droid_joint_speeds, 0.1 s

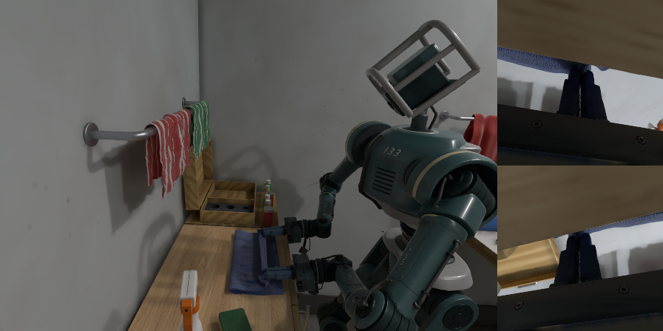R joints 12 44 -72 118 -62 -71 99, 415 -157 37, 99 -1 -11, 1 100 1, 3. L joints 45 29 -108 112 -47 -95 107, 423 79 37, 100 -2 -10, 2 100 1, 4. Torso joints 391. Base. Camera 513 781 585, -2 -95 -30, -100 1 3

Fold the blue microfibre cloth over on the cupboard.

[-0.06, 0.01, -0.03, -0.03, -0.15, -0.02, 0.14, 1.00, -0.04, 0.02, -0.07, -0.03, -0.17, -0.02, 0.06, 0.95, 0.000, 0.000, 0.000, 0.00]
